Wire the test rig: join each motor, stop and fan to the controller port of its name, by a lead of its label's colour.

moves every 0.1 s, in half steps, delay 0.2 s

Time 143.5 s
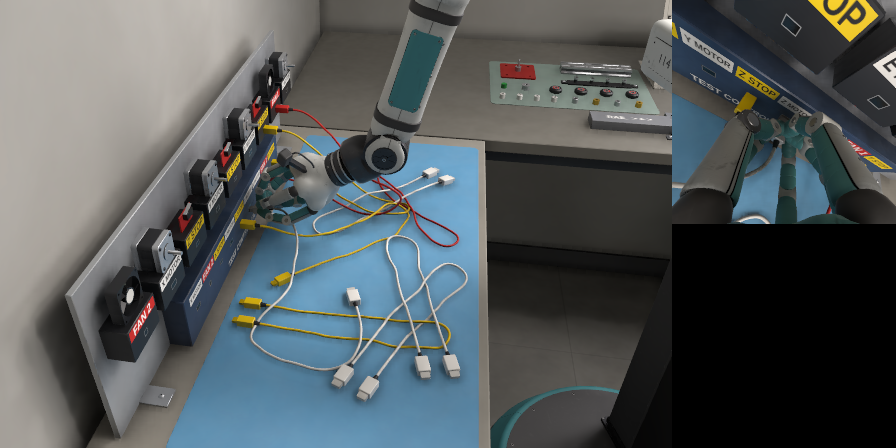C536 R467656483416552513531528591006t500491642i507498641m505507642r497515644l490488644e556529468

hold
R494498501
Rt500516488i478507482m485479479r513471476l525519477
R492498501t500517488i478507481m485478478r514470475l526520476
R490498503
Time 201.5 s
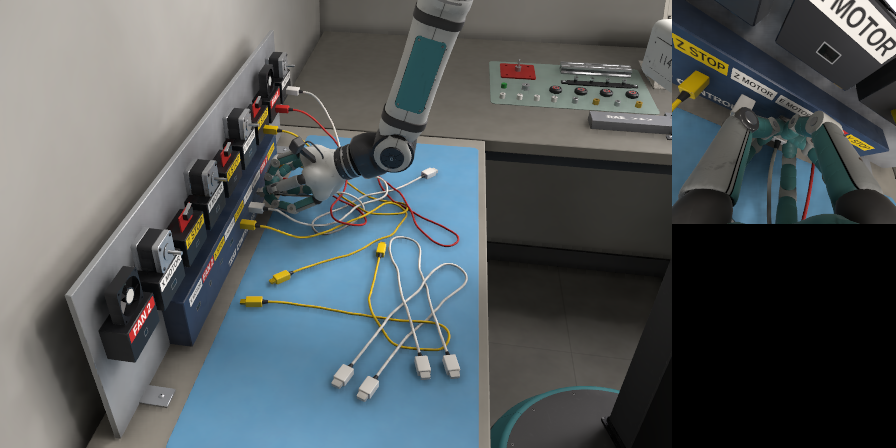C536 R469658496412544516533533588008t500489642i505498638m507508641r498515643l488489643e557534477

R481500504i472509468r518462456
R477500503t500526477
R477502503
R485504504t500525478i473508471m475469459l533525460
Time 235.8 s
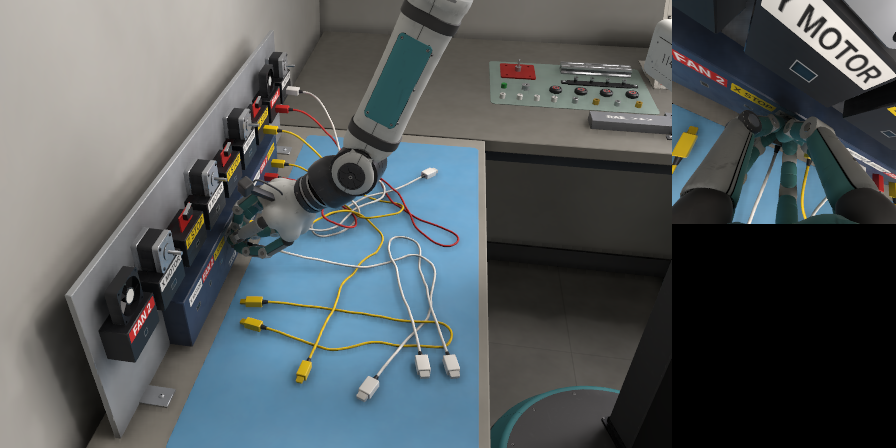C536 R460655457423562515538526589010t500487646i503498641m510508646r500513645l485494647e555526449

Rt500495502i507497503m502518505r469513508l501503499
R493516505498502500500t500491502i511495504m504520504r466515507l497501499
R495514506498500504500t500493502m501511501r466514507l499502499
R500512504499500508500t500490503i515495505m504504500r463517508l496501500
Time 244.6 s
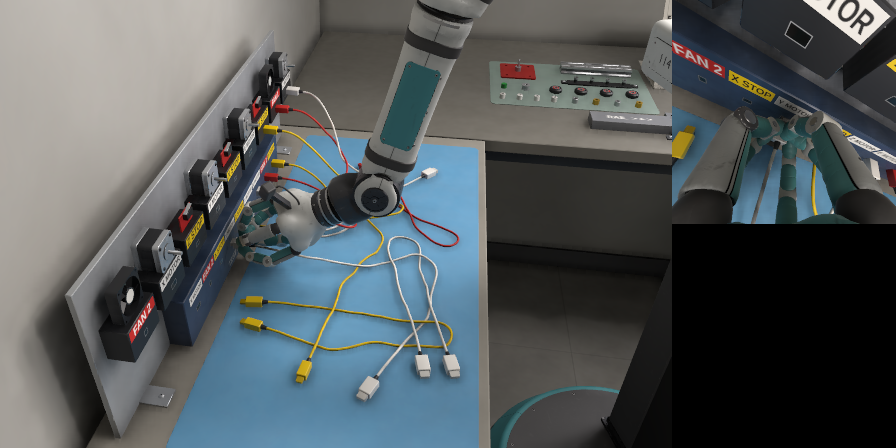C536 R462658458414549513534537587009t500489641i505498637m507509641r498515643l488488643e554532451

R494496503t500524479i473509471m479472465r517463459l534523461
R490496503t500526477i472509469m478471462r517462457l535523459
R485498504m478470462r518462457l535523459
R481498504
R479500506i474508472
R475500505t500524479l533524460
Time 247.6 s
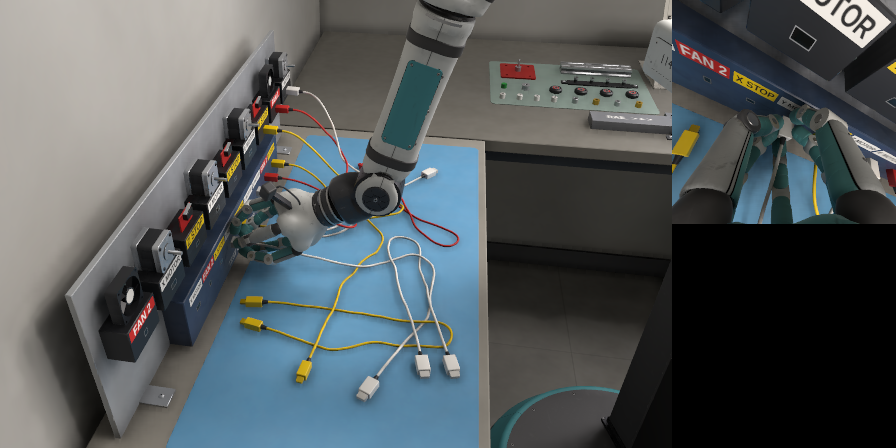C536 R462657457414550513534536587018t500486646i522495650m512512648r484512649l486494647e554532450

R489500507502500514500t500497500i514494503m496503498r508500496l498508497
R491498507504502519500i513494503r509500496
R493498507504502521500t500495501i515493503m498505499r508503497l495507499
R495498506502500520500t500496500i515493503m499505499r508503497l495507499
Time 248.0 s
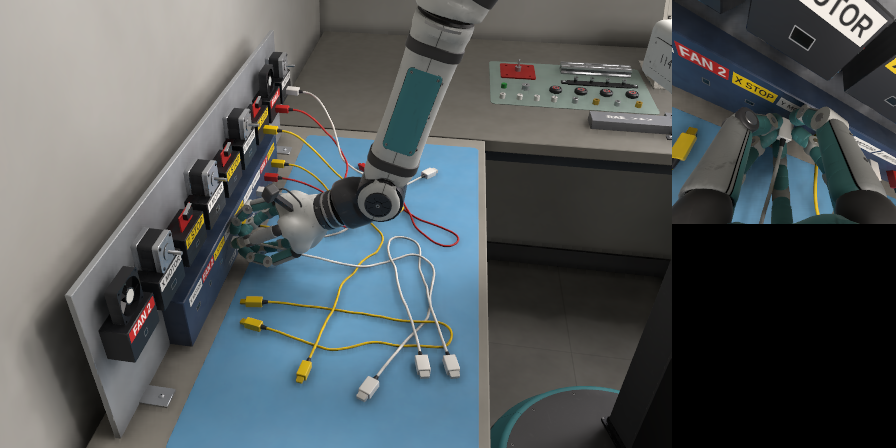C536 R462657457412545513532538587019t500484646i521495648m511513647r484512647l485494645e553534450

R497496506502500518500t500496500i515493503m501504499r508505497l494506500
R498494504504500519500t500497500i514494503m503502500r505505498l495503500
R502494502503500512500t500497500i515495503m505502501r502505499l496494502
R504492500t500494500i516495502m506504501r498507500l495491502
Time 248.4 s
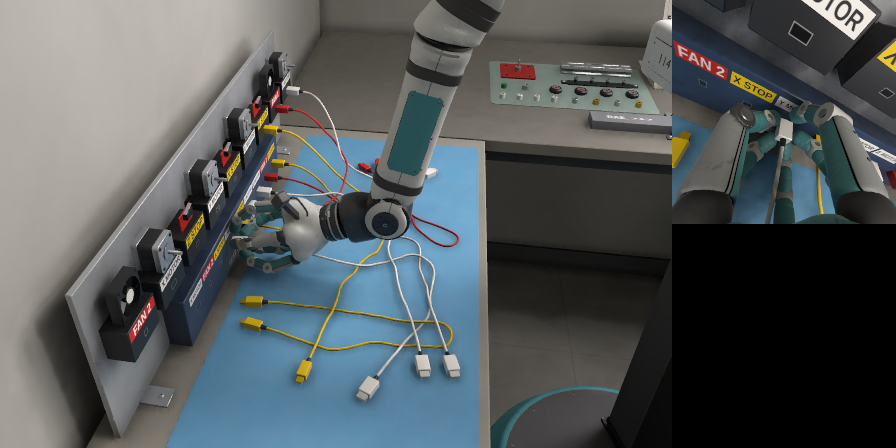C536 R462658457407533514527540587025t500479647i524492647m509518645r489517645l479501644e553541450

R508492499t500494500i515495501m505504501r496508500l496491501
R514492498i511497500r493503502
R514494500i505499500r493499502
R508496501i492503499r495497502
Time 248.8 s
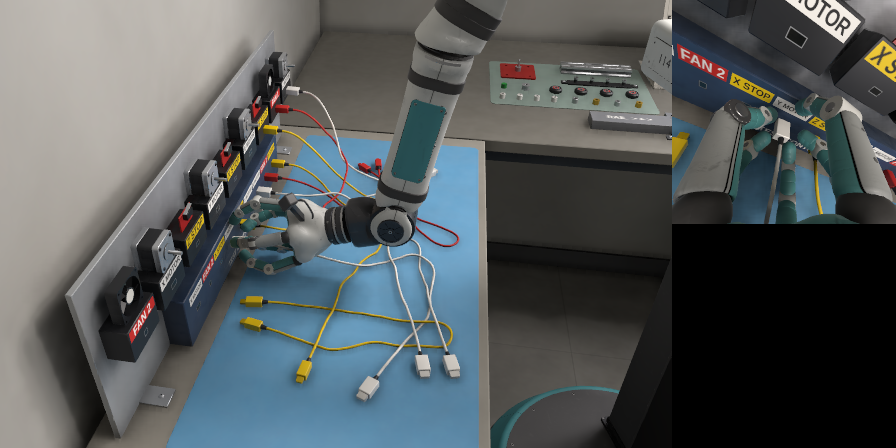C536 R463657457405528515525540588038t500473647i536488649m515522646r490525644l474493646e553542450

Ri488504498
Ri488504498
hold
hold
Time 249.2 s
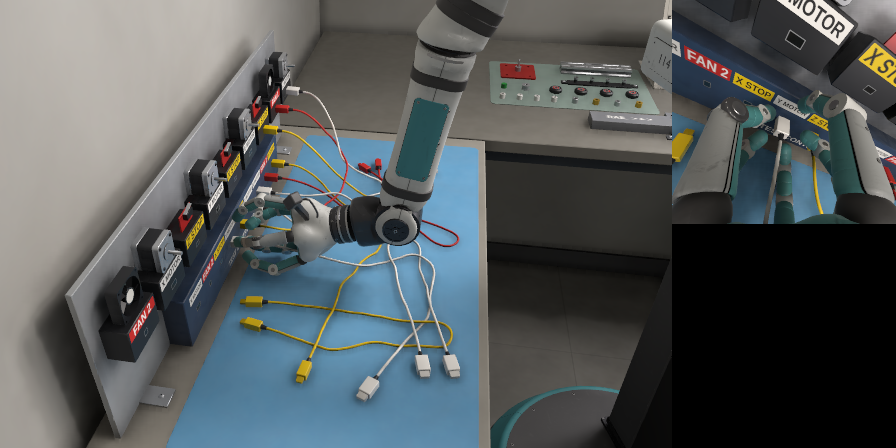C536 R464656457405528515525540588042t500471647i535488648m517523647r483524646l473491646e553541449

R504500500504498502500
R508502499510498503500t500502500i499501500m499498500r501499500l501500500
R510502499512498501500t500505500i496502500m497496500r503496500l504501500
R510502499510498501500t500505500i496502500m497496500
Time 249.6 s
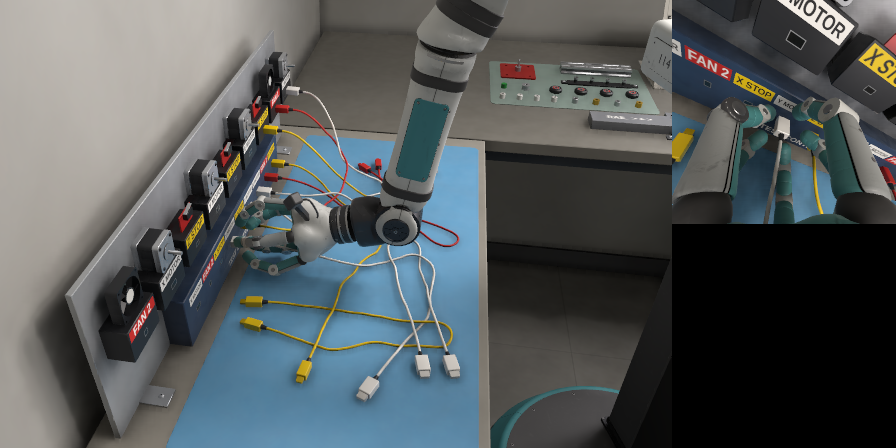C536 R464656457405527514524540589042t500471647i528490647m517523647r483524647l473491646e553542449

R510502499510498501500t500504500i495502500r502496500l504502500
R508502499510498503500t500506498i492502497m495493497r505493497l507503497
R504502500506498503500t500520489i473509483m483477483r516477483l526509484
R502504502t500502500i499500500m499498500r501499500l501500500
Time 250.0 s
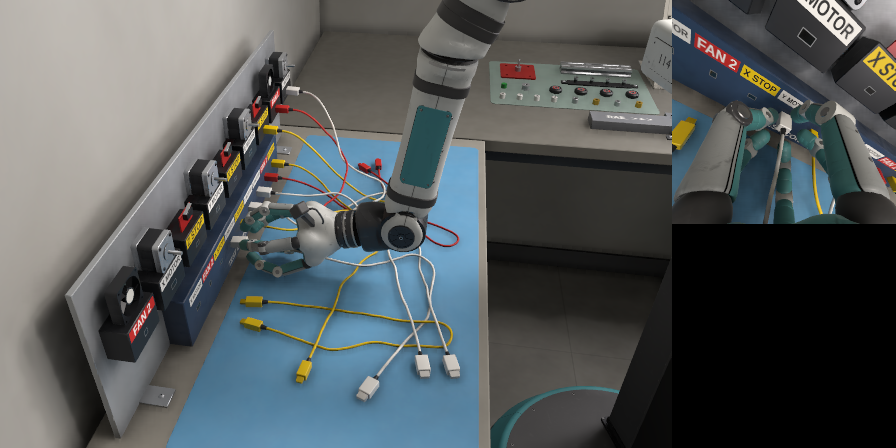C536 R466657456404524515522531592031t500477647i523493647m514519647r486519647l477492646e553544448

Rt500499503i503499504m502502504r498502504l497499504
R502500500i507498507m505505507r494508506l493497507
R500502500t500501502i501500503m500500503l499500503
Rt500504501i497501501m498497501l503501501
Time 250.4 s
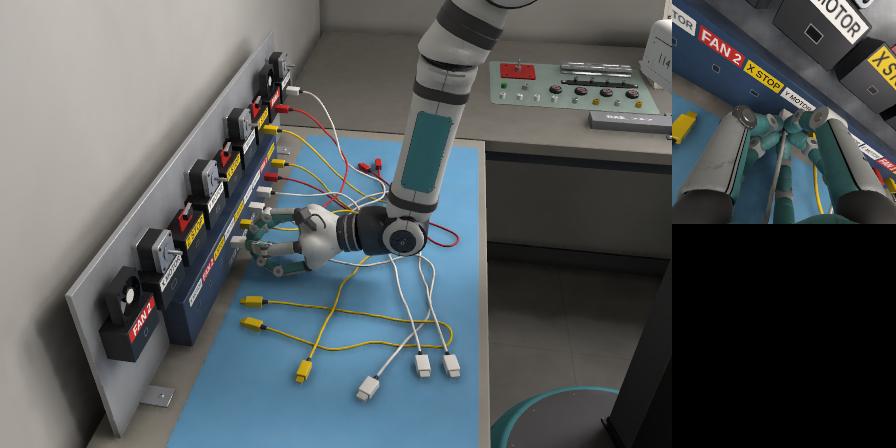C536 R466658457404523515522530593016t500483645i515495644m509512644r490513644l485495644e553545449

R500502502t500505500i495502500m497496500r499502500l504501500
R500502502t500506500i495502500m496495500l505501500
R500500502t500506500i494502500m499499500l505502500
R496498502t500506500i494502500l505502500
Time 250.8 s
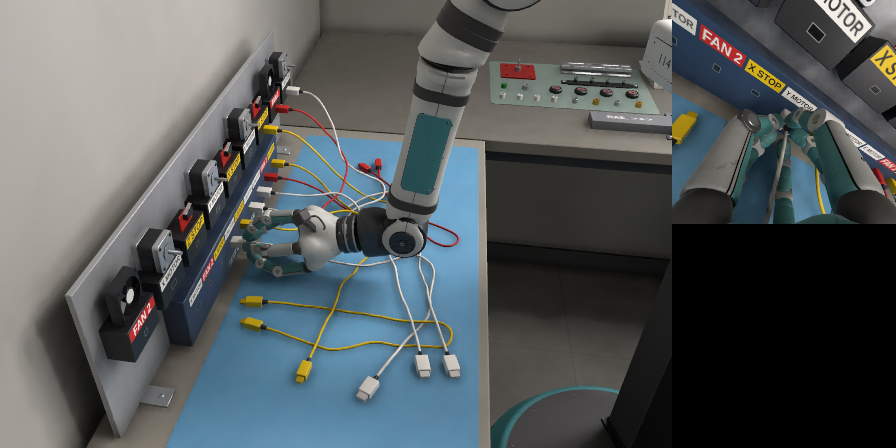C536 R466659456404523515522530593016t500487647i514495647m508511647r487518647l485495647e553546449

R490496503t500506499i494502499m501501499l506502499
R485494504t500501499i491502501l506501499
R479494506i492501501l508501501
R475496507i497499497l508501501
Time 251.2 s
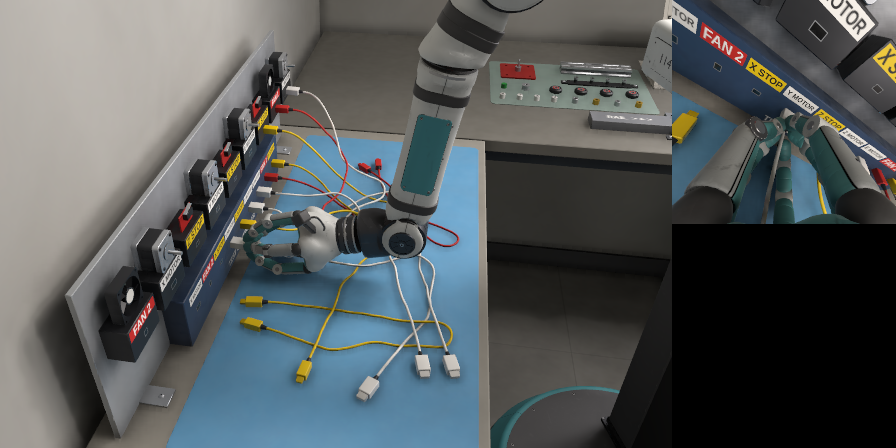C536 R466659456404524515521530593013t500492647i511498648m507512647r487518647l488498648e553546448

R477496507l510501499
R477494507m501499500l510501497
Rt500510494i475507487m492486491r510487492l523505486
Rt500526479i454514462m479469468r523469471l545511458
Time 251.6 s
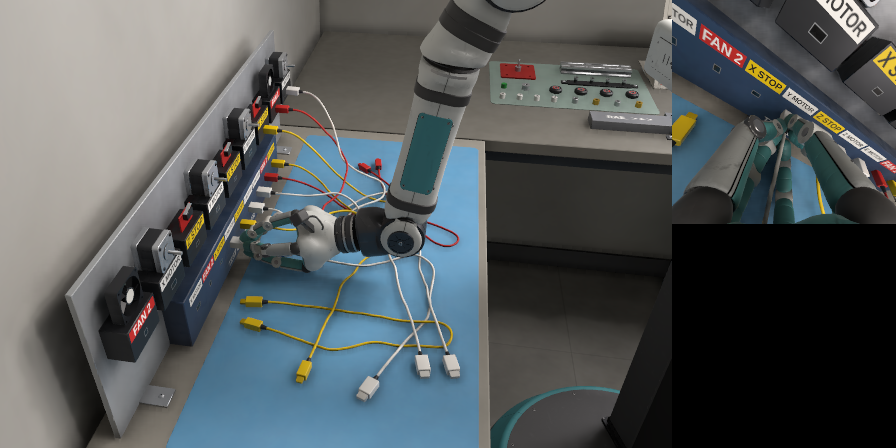C536 R465659456404524514521530593014t500492646i512497650m507513646r487518647l491500651e553546449

Rt500537462i444517431m472459441r528461448l555513425
Rt500539459i445516423m473457436r525464449l554511421
R477498507i447515425m473457436
Rr523465451
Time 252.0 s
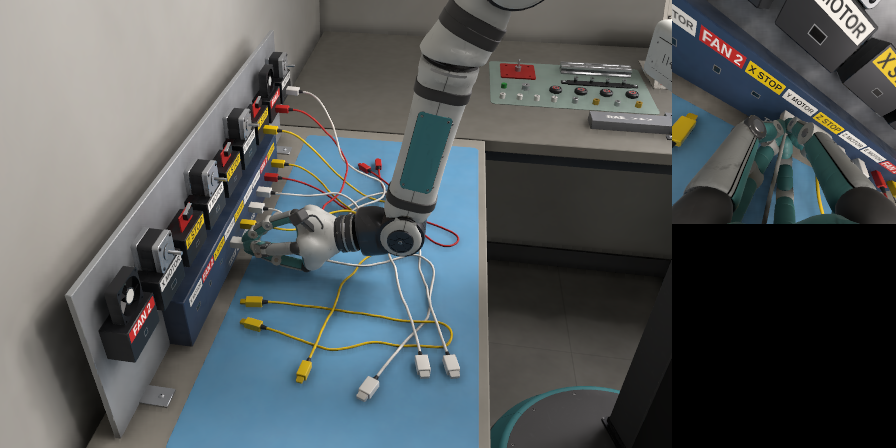C536 R465658456404524514521530593006t500493645i507500648m505513646r494511642l493501650e553546449

R479498508t500537462i448514430m474457440r522466454l554511425
R485498504t500533468i450513441m476460449r520469462l552511437
R494498501t500529475i454512452m478463459r517472471l548510449
R500498502t500525481i459510463m481467468r514477479l543509460
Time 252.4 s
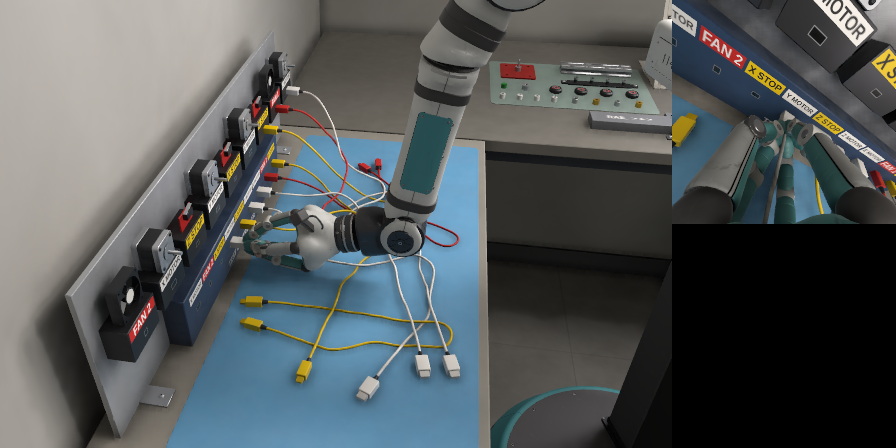C536 R465658456404524515521529593006t500493645i506501648m505514646r495511642l493501650e553546449

R504498500498500500500t500522484i463509469m483470473r512480482l539508466
Rt500512490i475505480m488478482r507486489l527505477
R504498502t500493498i500497493m500495494r498500499l502497492
Rt500480502i518491498m510508500r490510504l483491497
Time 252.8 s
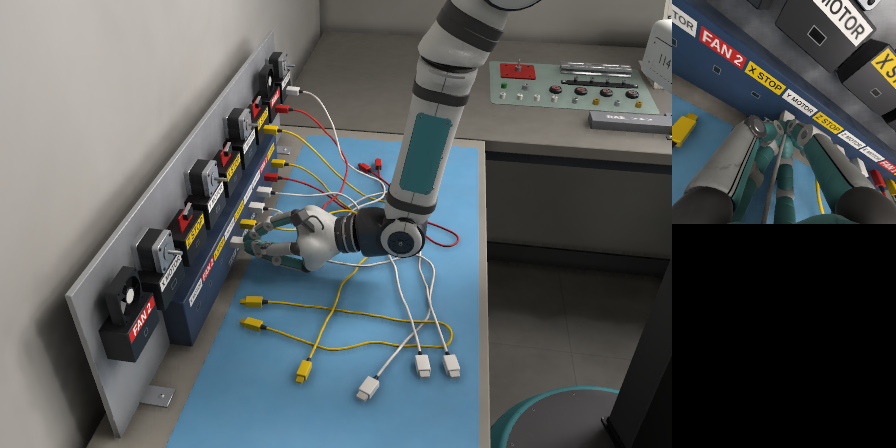C536 R466658456404524515522530593006t500494645i506501648m505514646r494511643l493501650e553545448

Rt500480503i521491499m512510501r489513505l480490498
Ri519492501m511511503r491511504l481492500
Ri509497501m505505501r496505501l490496500
Rl497499501
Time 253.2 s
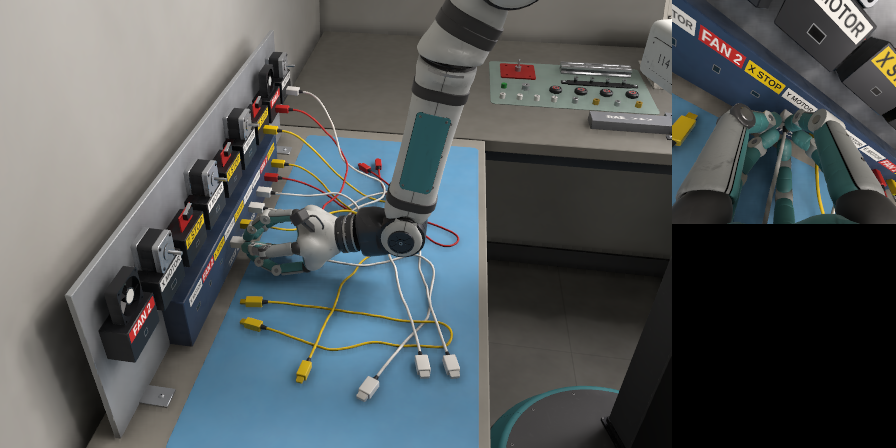C536 R466658456404524515522530593028t500478646i518495645m512518645r487518645l482495646e553545448

hold
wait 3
R504498500
R506496501
R508494499
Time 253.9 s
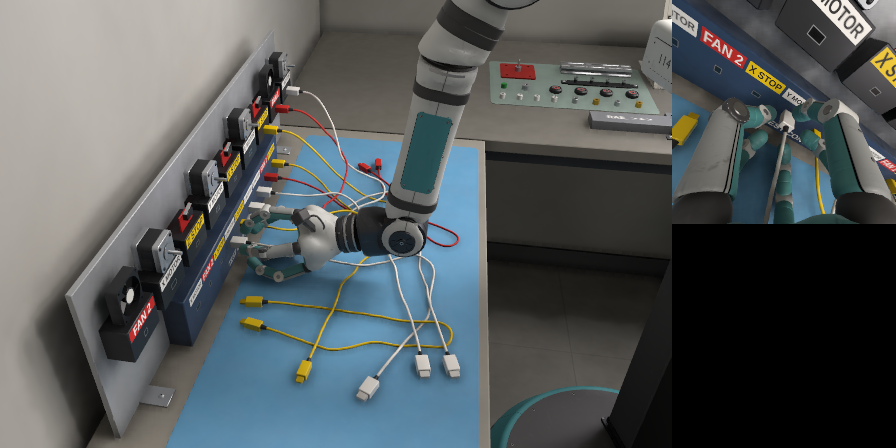C536 R466658456404524515522530593040t500472647i527491646m517523646r483523646l473491647e553545448

R514488500
R523484497t500499499m500501500r500501500
R528472485501498494500
R528464469500496482500t500499500
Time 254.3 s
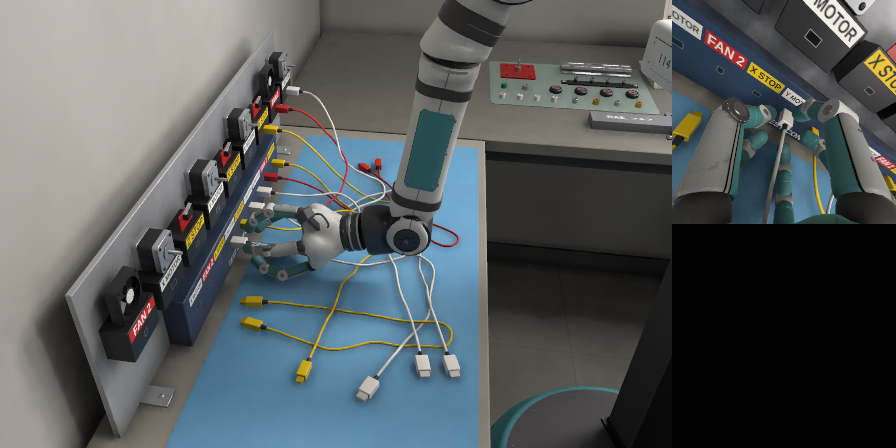C536 R468657456404524515522530593040t500472647i527491646m517523646r483523646l473491647e553543448

R512464445498492464500
R499476425498488447500
R485492418496486443500r500499500
R480508425494488445500
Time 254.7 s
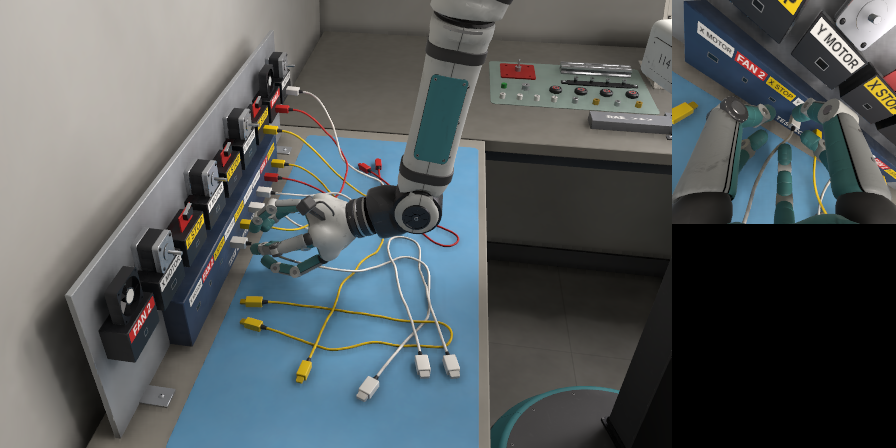C536 R472651446410542510523526594042t500471647i527491646m517524646r483524646l473491647e554529444

R482522446495490459500
R488530466495492477500
R498524486497496490500
R500506498
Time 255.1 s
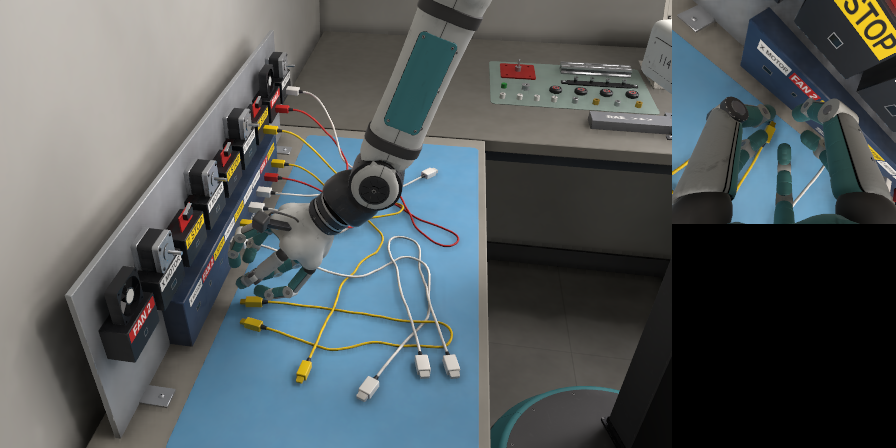C536 R468655432428570502523521595042t500471647i527491646m517524646r483524646l473491647e558519439

R502498502
hold
R502500504
R501508512
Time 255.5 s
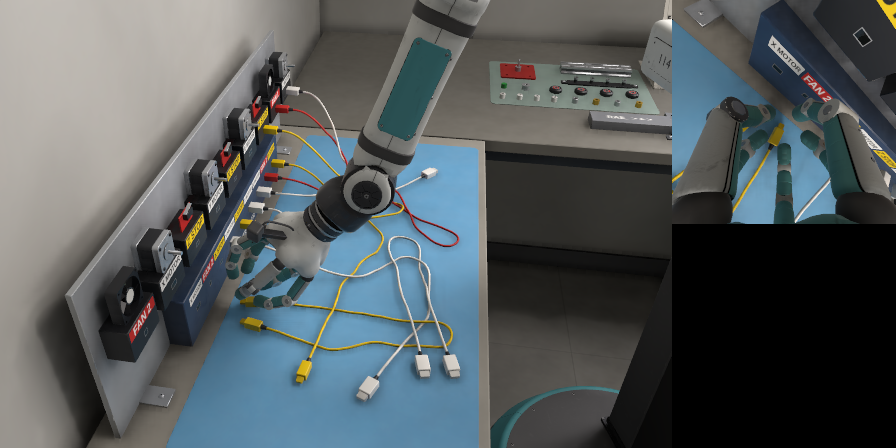C536 R468657430430572501523521595042t500471647i527491646m517524646r483524646l473491647e557521438

R498516518500498500500
R498520514
R501522506
R504522502
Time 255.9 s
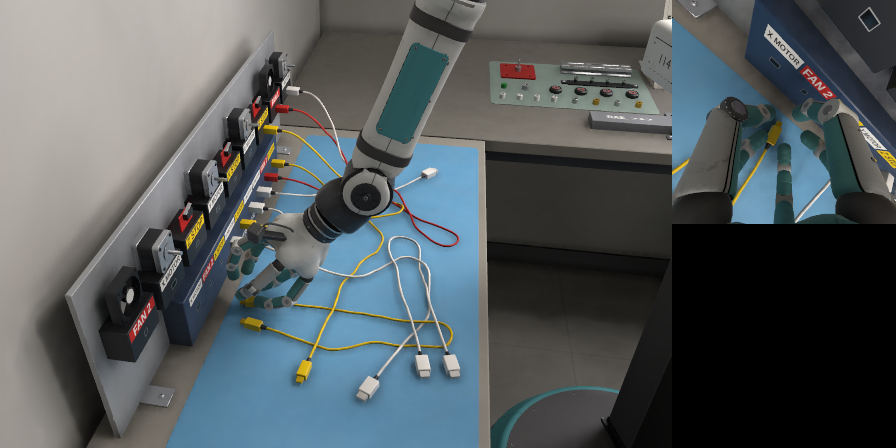C536 R468660433430572500522521595042t500471647i527491646m517524646r483524646l473491647e557523439

R502516502t500501500i499500500m500499500r500499500l502501500
R504510502t500505500i496501500m498496500r502496500l505502500
R506508503t500508500i493502500m495494500r504494500l508503500
Rt500510500i490503500m494492500r505492500l509504500
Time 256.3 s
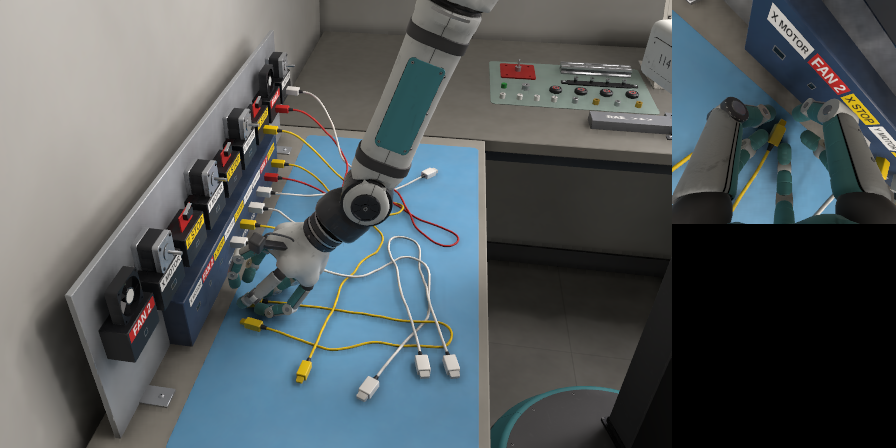C536 R468664433430572500522521595041t500472647i527491646m517523646r485523646l475491647e556527440

R504506500t500511500i489503500m493491500r505491501l504503500
R504504500t500505500i495501500m497496500r497500501l499501500
R504504502t500504500i495502500m497495500
R506504501t500504497i494502496m496495496r502492496l507505496
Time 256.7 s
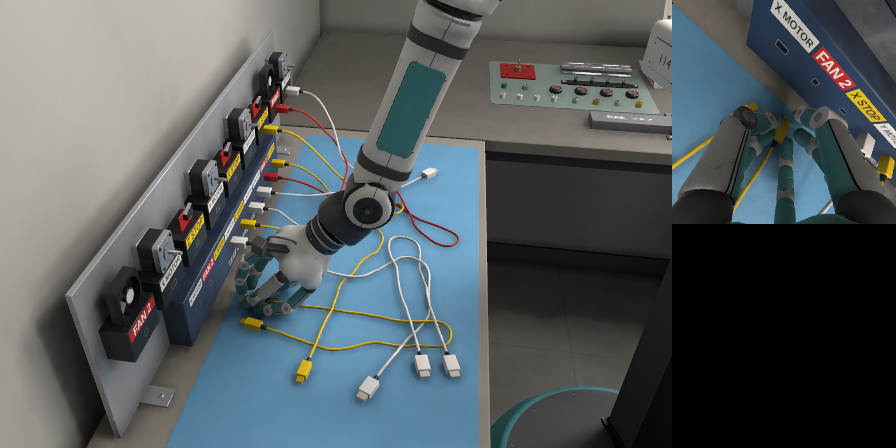C536 R469665433430572500522521595020t500484647i517494647m511515647r492517647l483492647e555528440

R508506501t500511493i484505489m490486489r508483490l517509490
Rt500517488i476508481m485480481r514475482l526512482
Rt500515490r512476482l524513482
R502496502t500515490i479507484m487482484r512475481l525515480
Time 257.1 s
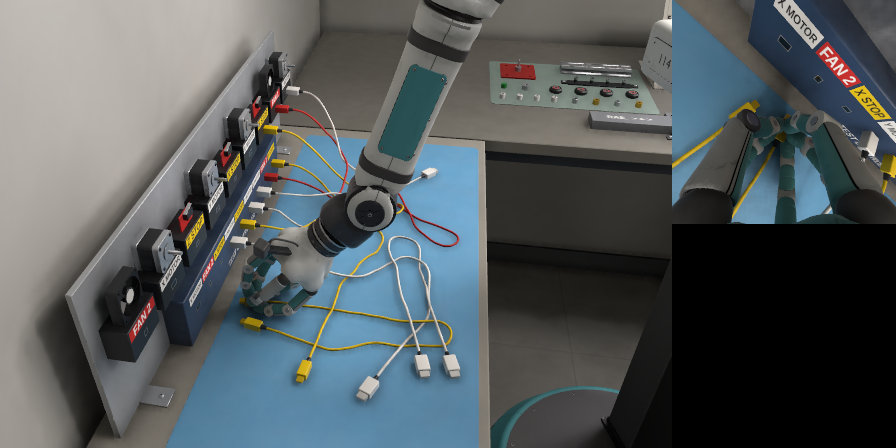C536 R469666433430572500522521595007t500490643i509497642m505508642r496514644l488491644e555529439

R502490502
R502482502
R502474502
R500470502
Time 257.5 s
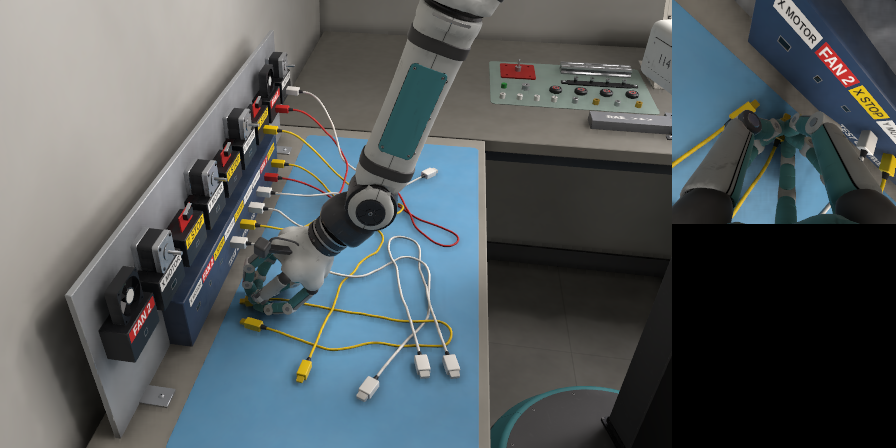C536 R469665433430572500522521595005t500492642i508498642m505508642r497514644l489491644e555528440

R502470502
R502480502
hold
hold
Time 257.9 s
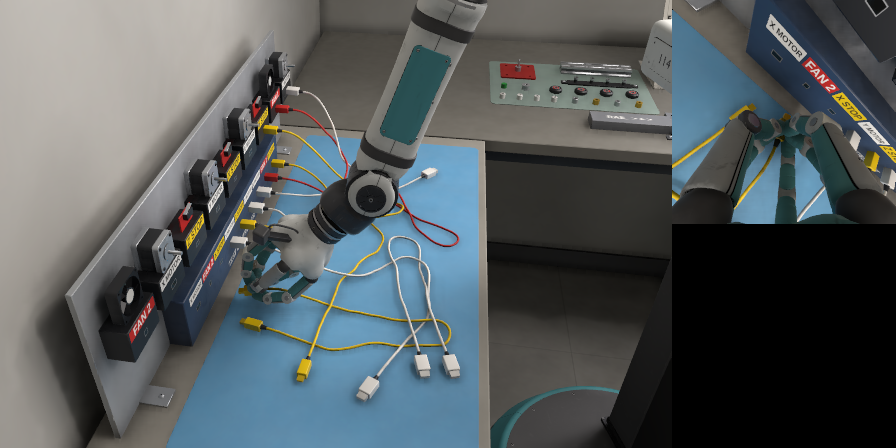C536 R469660433430572500522521595005t500492642i508498642m505508642r497514644l489491644e556523440

hold
R502496502
R503482506
R506456515500502502500
R512432536500504504500
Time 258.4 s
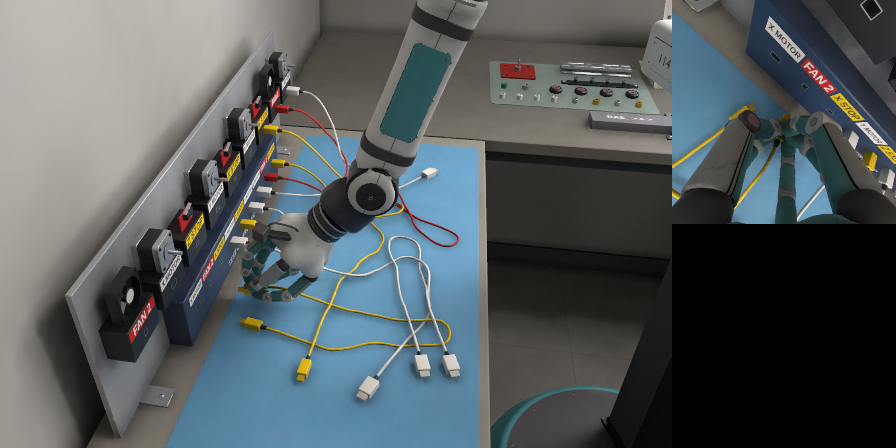C536 R469660433430572500522521595005t500492642i508498642m505508642r497514644l489491644e557522440

R519420565500508504500
R522420589499512506500
R520430603499516508500
R510446604499516508500
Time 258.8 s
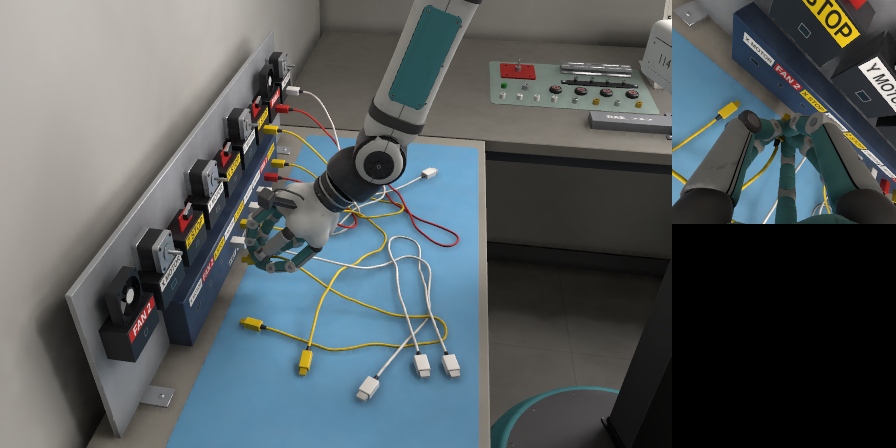C536 R472645443428570503525522594005t500492642i508498642m505508642r497514644l489491644e562507447

R497462596499516508500
R483476577501512508500
R472488551
R473496527502504502500
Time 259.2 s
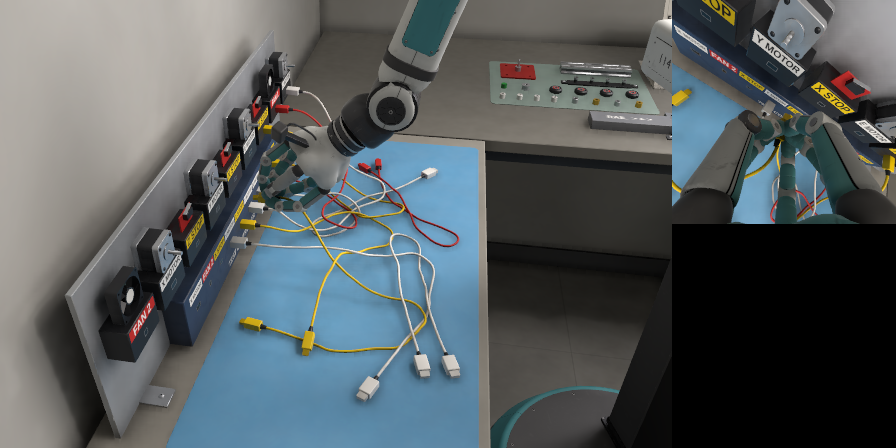C536 R474635462425566510534525591005t500492642i508498642m505508642r497514644l489491644e564502455

R485500510
hold
hold
hold
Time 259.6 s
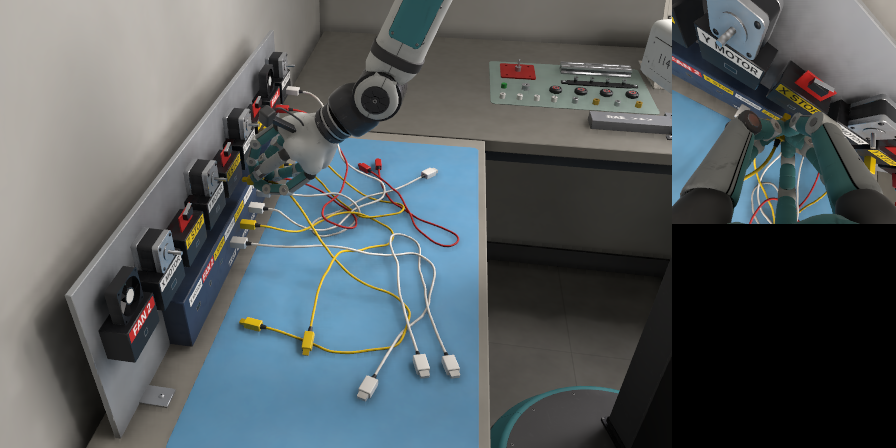C536 R468634469424564513536524590005t500492642i508498642m505508642r497514644l489491644e564503458

hold
R502498500
R502498498
hold
hold
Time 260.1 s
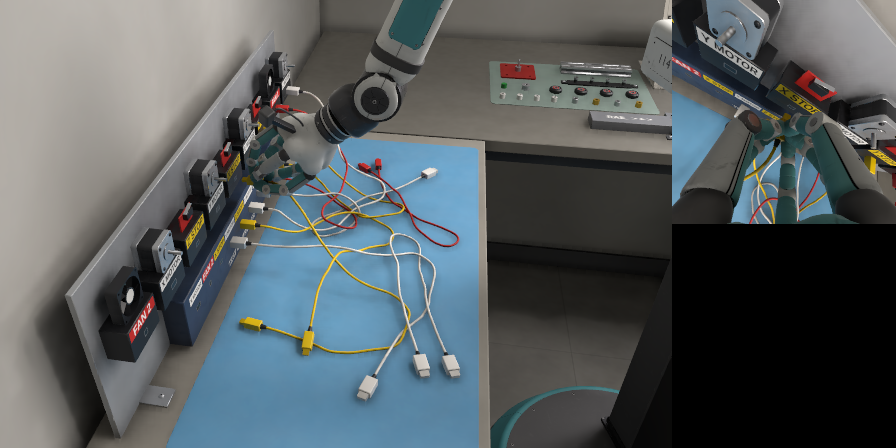C536 R468634469424564513536524590005t500492642i508498642m505508642r497514644l489491644e564503458

hold
R494498503496504502500
R487498507492506501500
R487498507494506501500
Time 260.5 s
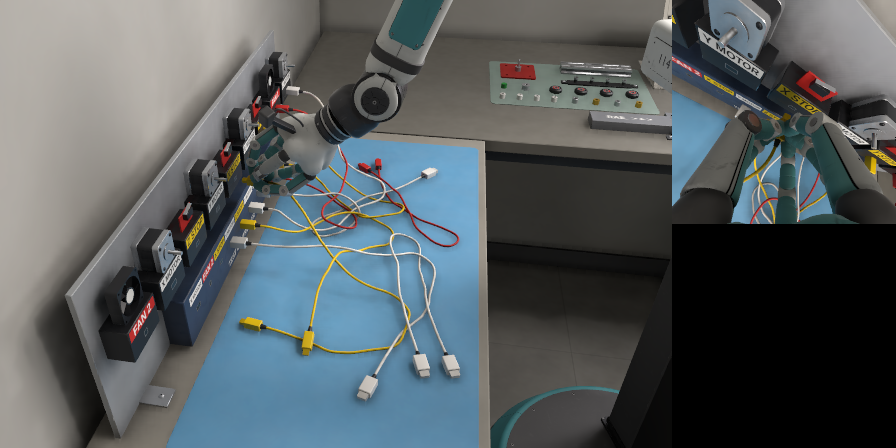C536 R468634469424564513537525590005t500492642i508498642m505508642r497514644l489491644e564503458

R491498505
R496498502
R496498502
R494498501
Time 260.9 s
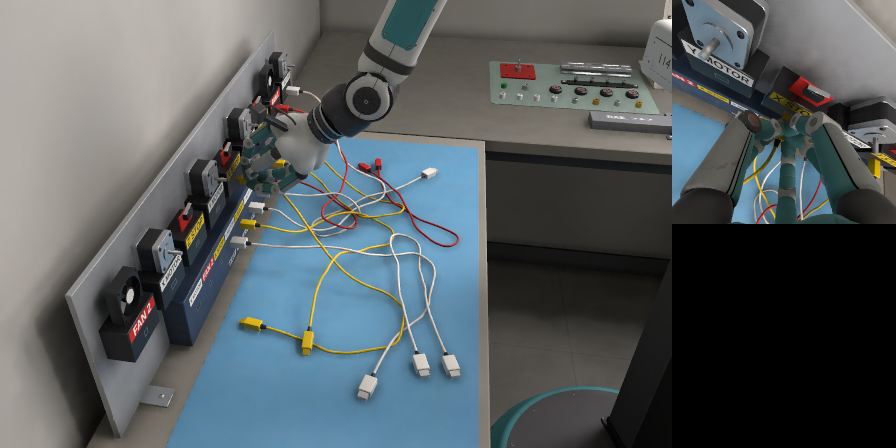C536 R465634470424564514540528587005t500492642i508498642m505508642r497514644l489491644e563505458

R490498503
hold
hold
R492498503t500517487i475508478m484478478r514471475l529516474
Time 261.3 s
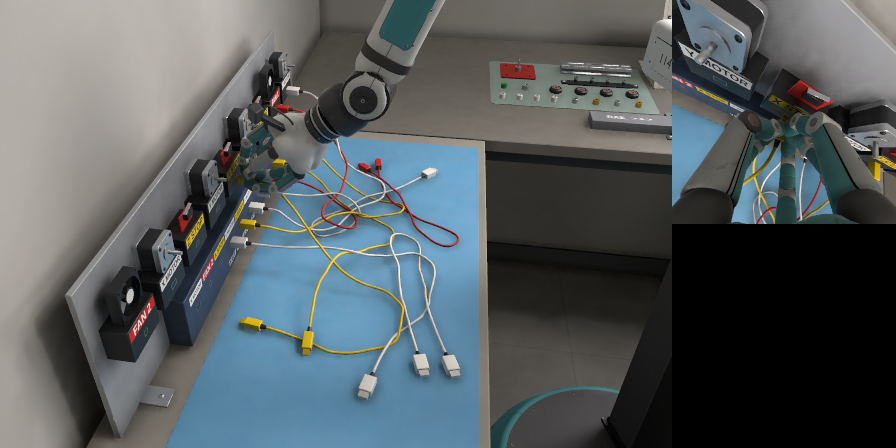C536 R465634470424564514540528587005t500492642i508498642m505508642r497514644l489491644e563505458

R488500503t500527475i464511459m478469459r521462455l539521454
R483500504t500529473i463512456m477467455r522461451l541522450
R481500504t500529472i463511456m476467454
R477500505r521461451
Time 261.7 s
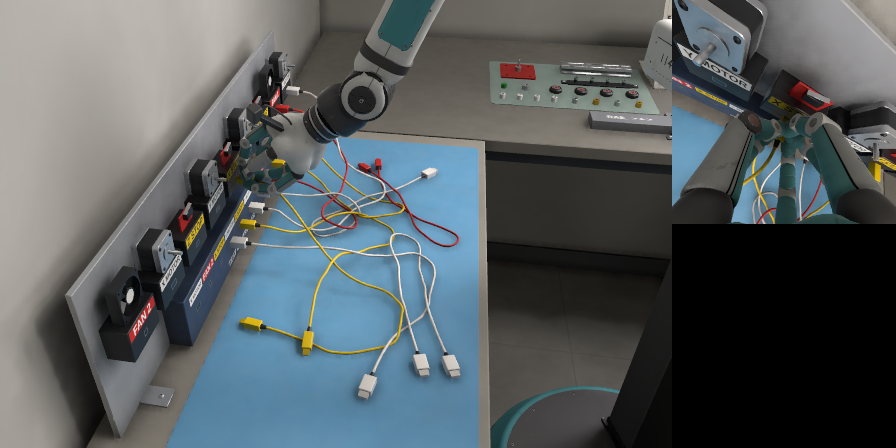C536 R464634470425564514540528587005t500492642i506499641m505508642r497513643l489491644e562506458

R473500505
Rl540522450
R483504504t500528473l538524452
hold
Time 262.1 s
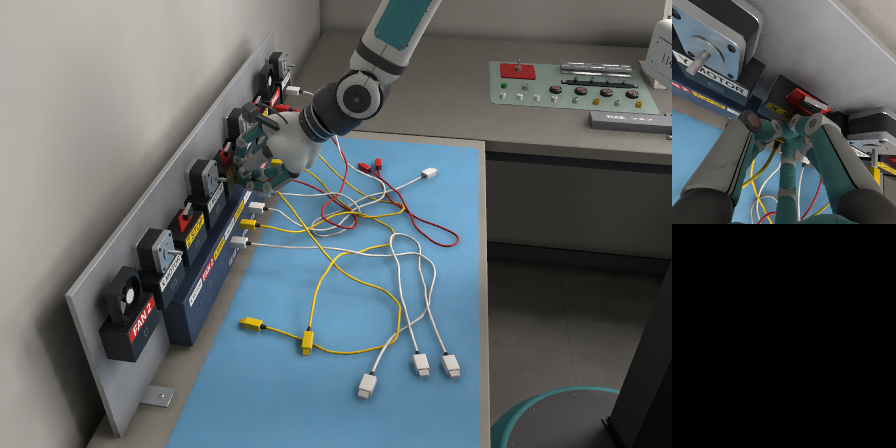C536 R462634470425564514540528587004t500493641i506499640m505508642r497513643l491490643e562507458

Rm477467455
hold
R483504504t500490505i508496506m506506505r492501503l492504503
Ri505497506
R492502503
R506500501t500504498i495501496m494491494r504487493l510509494
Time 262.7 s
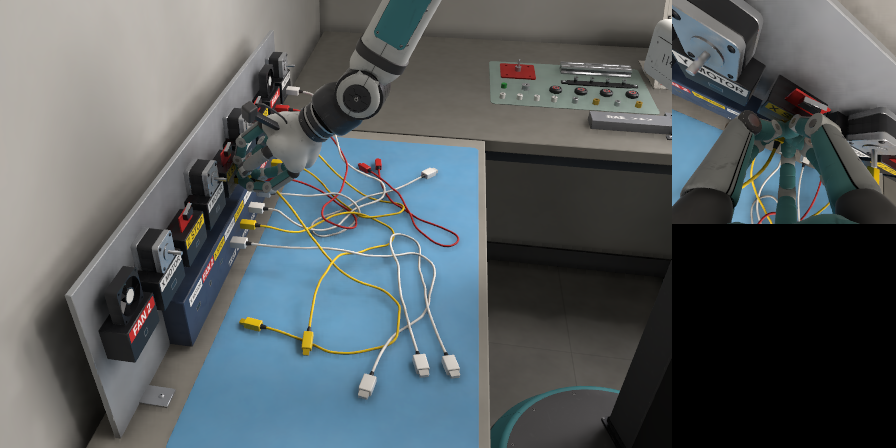C536 R462634470425564514539528588005t500492642i507499641m505508642r497514644l491490643e562507458

R506500501t500518488i478507480m482475478r515472478l529514478
Rt500523483i472509472m479471471r519467470l534516470
Rt500519487i477507480m483477478r515471476l529515476
Rt500520486i476508478m482475474r515470473l531517472
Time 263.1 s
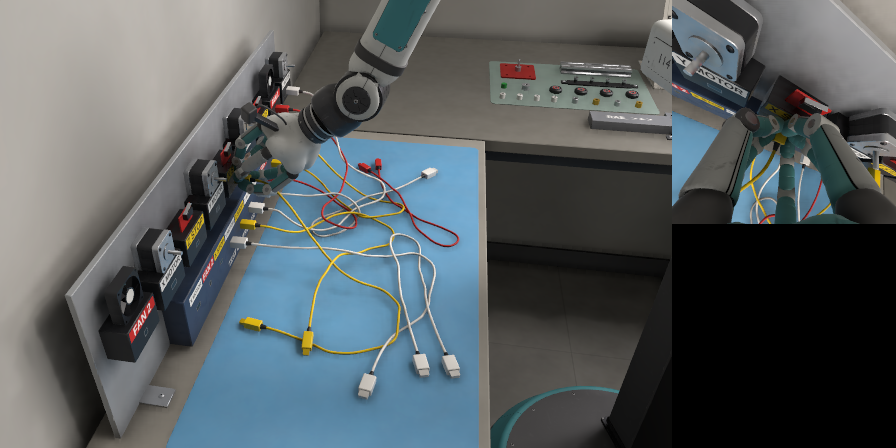C536 R462634470424564514539528588009t500489643i506498642m506509643r495515645l487491645e562506458

R504498500t500517487i478507481m484478477r513472476l528516475
R500498500t500513491i484505487m487482484r509477483l522514482
R498498500t500509494i488504491m490486488r507480487l518513486
R500498500t500504498i495502497m494492494r502486493l511510492
R502498500500500502500t500503498i496501498m495493495r501487494l509510493
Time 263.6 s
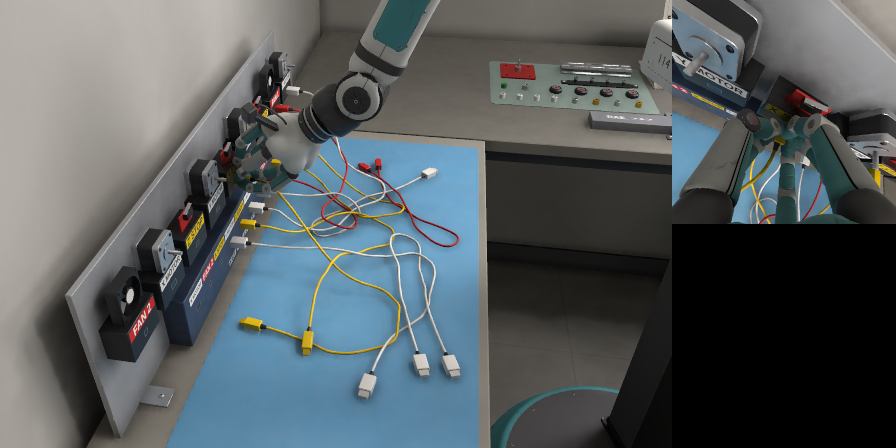C536 R462634471424564514539528588007t500490643i505499640m506508643r496514644l488491644e562506458

R504498500501500512500t500502500i499500500m496495497r499489496l507509496
R504500500503500523500t500501500i499500500m497496498r499490496l506508496
R504500498505500529500i499500500
R506500499505500531500t500501499i499500500m498497498r500494497l505505497
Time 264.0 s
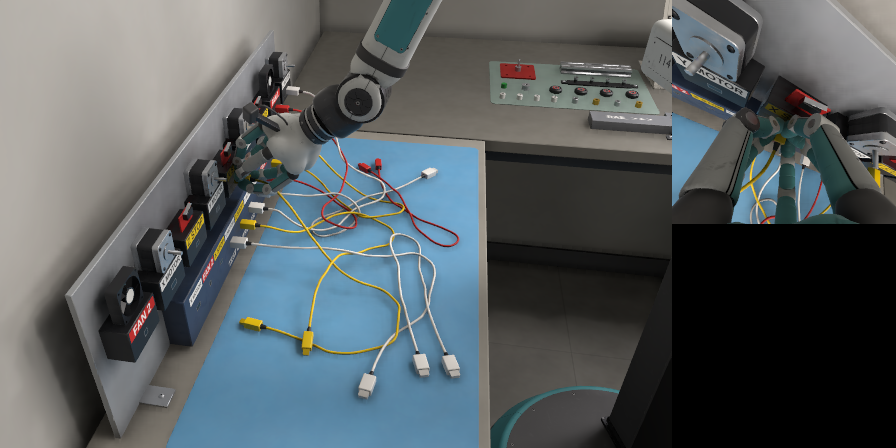C536 R462634470421559514538530588010t500488644i506498642m507509644r495515645l487491645e561508458

R508498499505500529500i500500499m499499499r500497499l502502499
R510496499503500523500t500500499m500500499r500499500l500499500
R512494499500500514500r500499500
R516494498
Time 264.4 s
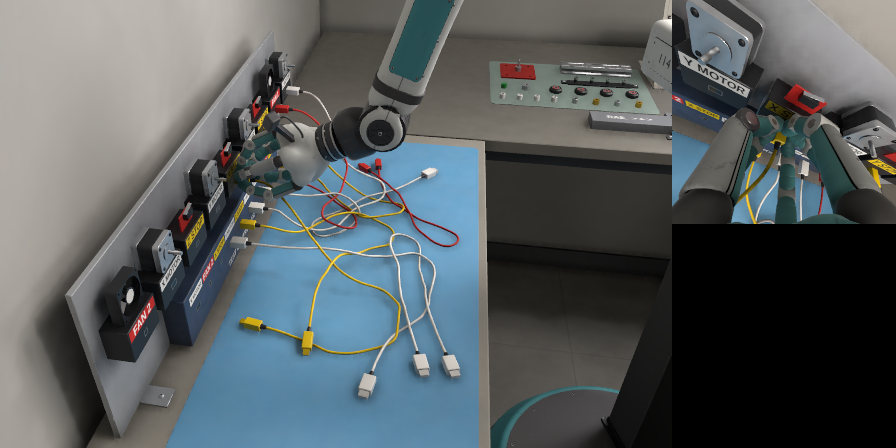C536 R463634470411543516532533589012t500487644i507498642m507510644r495516645l486491646e559513458

R522492499t500501500i501500500m500500499r500499499l500501499
R527488495t500499500i502499500m500501500r499500499l498500499
R536476484502500498500t500494501i508497502m503504501r496503500l494500500
R542466467503500494500t500489502i514495504m506508502r492506501l490500501
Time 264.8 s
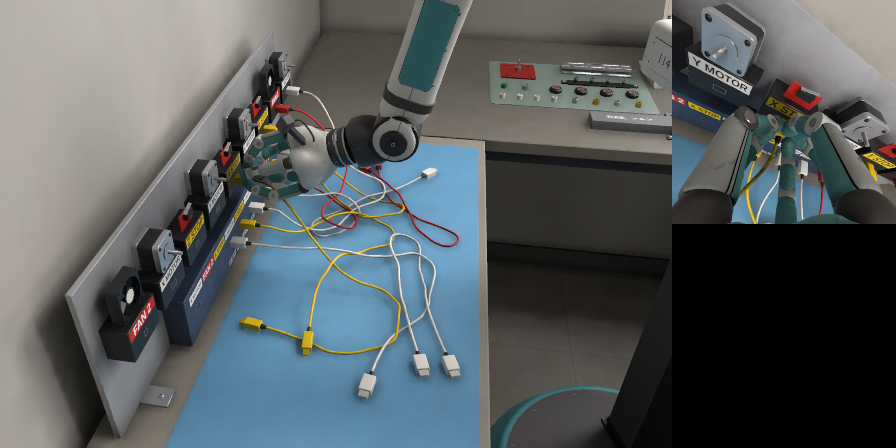C536 R466632470409537516530535589014t500486644i507498642m508511644r495516646l486490646e559513458

R536478430508500487500t500488502i516495504m507510502r491507501l489500501
R525500392511504477500t500491501i513496503m506508501r493505501l492500501
R508528374509508473500r495503500
R492546374505512470500
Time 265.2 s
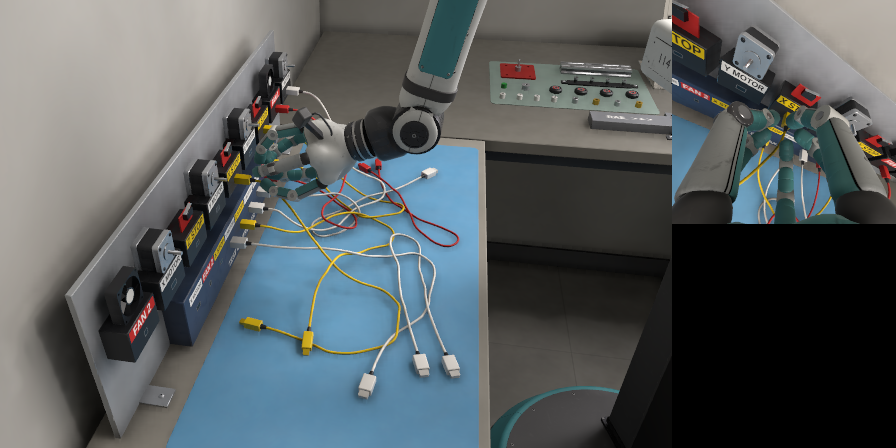C536 R473628462410541517531531590031t500476646i519494645m513518646r488521646l477491646e562505451

R485562382497514470500t500499500
R482570391489514471500i501500500l499501500
R484572412485512476500m501501500
R485570434484508482500
